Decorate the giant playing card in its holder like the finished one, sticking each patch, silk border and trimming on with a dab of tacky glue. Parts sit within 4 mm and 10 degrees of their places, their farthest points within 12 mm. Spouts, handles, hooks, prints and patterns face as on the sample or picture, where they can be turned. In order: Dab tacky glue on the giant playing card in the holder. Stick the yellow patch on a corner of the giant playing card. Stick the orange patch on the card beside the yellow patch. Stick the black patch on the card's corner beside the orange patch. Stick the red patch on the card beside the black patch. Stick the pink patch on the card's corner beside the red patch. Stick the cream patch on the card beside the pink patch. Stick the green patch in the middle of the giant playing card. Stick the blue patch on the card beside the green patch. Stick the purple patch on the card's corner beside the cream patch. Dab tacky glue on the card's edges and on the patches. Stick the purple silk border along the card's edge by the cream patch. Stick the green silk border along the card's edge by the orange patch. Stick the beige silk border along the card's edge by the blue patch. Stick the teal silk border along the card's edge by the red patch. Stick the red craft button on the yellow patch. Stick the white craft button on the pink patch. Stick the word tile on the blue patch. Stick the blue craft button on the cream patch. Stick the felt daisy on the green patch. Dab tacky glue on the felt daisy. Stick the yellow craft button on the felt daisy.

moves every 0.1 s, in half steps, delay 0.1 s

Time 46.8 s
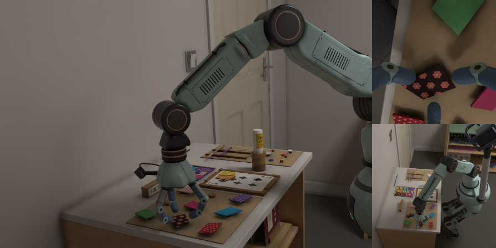C513 R489613474500600500566500575049t500467634i528516634m472517634e558503502

hold
R500500500
hold
Rt500504499i496498499m504497499
hold
Rt500504499i496498499m504498499
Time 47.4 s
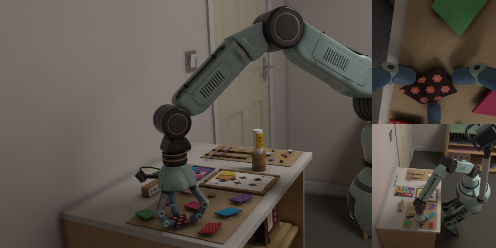C513 R490614474499600500566500575044t500470633i526515633m474515633e558503502

Ri495497500m505497500
Rm505498500
Rt500504500i496497500m505497500
Rt500503500i499499499m502499499
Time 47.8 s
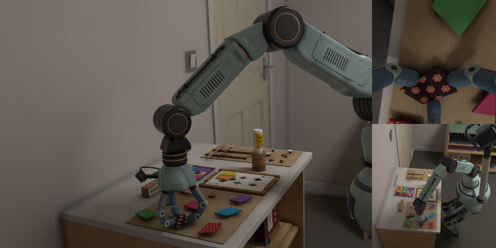C513 R490613474499600500566500575038t500472633i523513633m477513634e558503502

Rt500504499i497499498m502498498
hold
hold
Ri498499499m503498498
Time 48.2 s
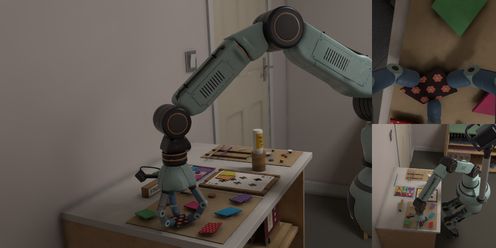C513 R489613474499600500566500575037t500473633i522513632m477513633e558503502

R500500500
R500486500
R502470502500498500500
R508446517500494500500
R517434537500488500500
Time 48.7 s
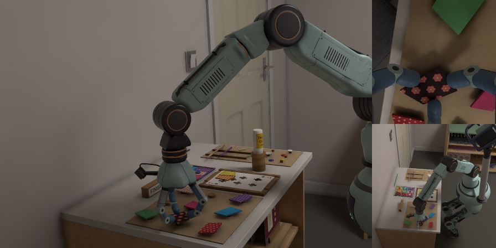C513 R490610474499600500566500575036t500473633i522513632m477514633e559501502

R531450569500480500500
R544478595500472498500
R548494607500468498500
R548500607500466500500
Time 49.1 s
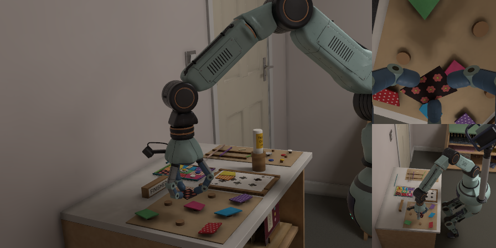C513 R497600491499600500552500586036t500473633i522513632m477514633e568488513

R548502607500466500500
R550502609502466500500
R548502607502468498500t500503498m502497499
R549504605502468498500
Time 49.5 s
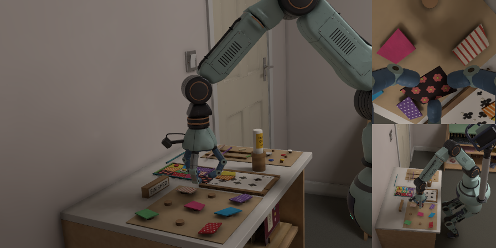C513 R508601514499600500529500596036t500473633i522513632m477514633e576481523

R545514603500468500500
R541528590500472500500
R527546558502482498500
R511552524502492498500
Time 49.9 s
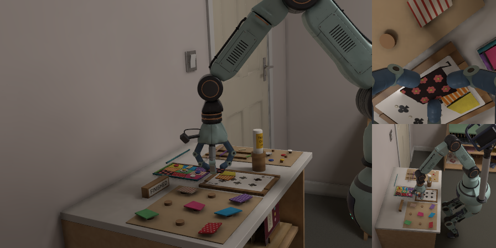C513 R517605535499600500508500600036t500474632i522513632m477514633e578481530

R503542504
R502528500
R500514500
hold
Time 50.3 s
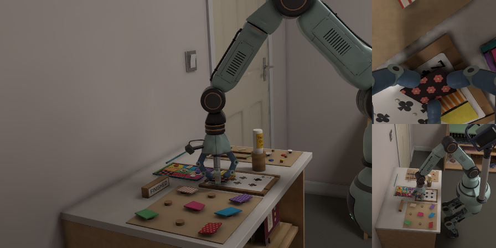C513 R518613536500600500506500600036t500474632i522513632m477514633e574483531

hold
hold
R500502500500496500500
R498502500500494500500i499500500
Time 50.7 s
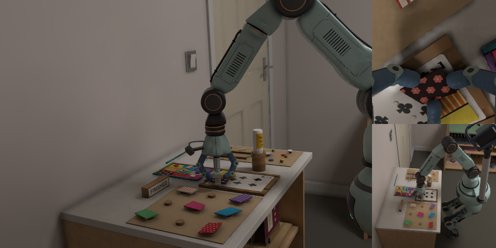C513 R518613536500600501506499600036t500473632i522513632m477513633e574484531

hold
hold
hold
Rt500501500m501499500
Rt500500501i500499500m500499500
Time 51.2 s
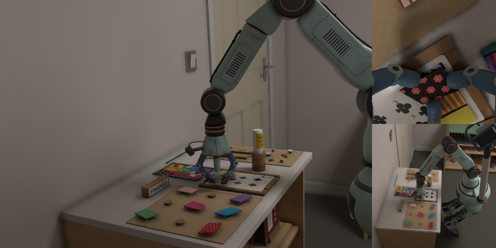C513 R518613536500600501503499600036t500473632i521513632m477514633e574484531

Rt500498500i502501500m498501500
Rt500496500i504502500m496502500
hold
hold
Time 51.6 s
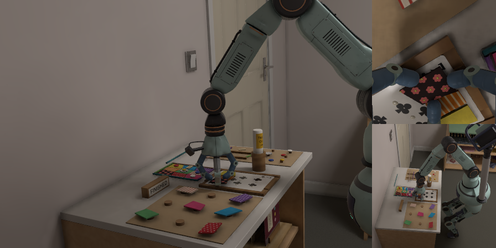C513 R517613536500600501503499600041t500470633i524514632m475514632e574484531

hold
Rm498501501
Rm498501501
hold
Rm498501501
hold
Rm497501501
R500494500
R500482500
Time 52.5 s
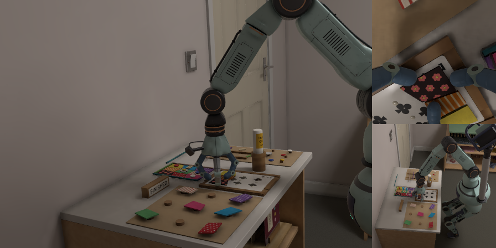C513 R518613536500600501503499600046t500469633i525515632m472516633e574483531

R499462492500498500500i501501500m500501500
R499440480500496500500m502500500
R496442453500488500500
R490464420500480500500
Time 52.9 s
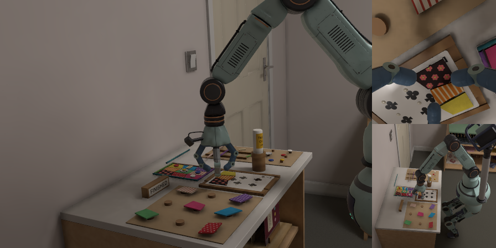C513 R517604533499600501501499600046t500469633i526515632m472517633e578480530

R485486399498476500500
R484496389498474500500
R486500389500474500500
R486500389500474500500
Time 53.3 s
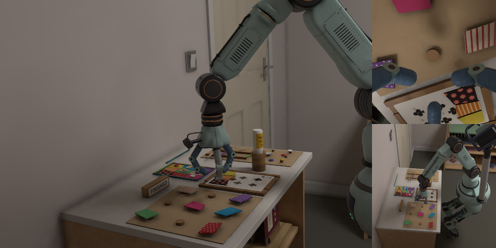C513 R514600509499600501480499598046t500469633i526516632m473516633e578479520

R487502387498472500500
R486502389498474500500
R486500391498474500500
R486500391498474500500
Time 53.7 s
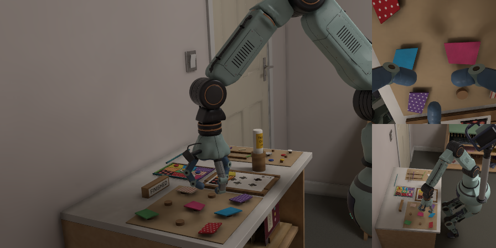C513 R511601484500600501461499592046t500469633i526516632m473516633e574483510

R487504395498474500500
R489506402498476500500
R491514428498484502500
R495528459500490502500
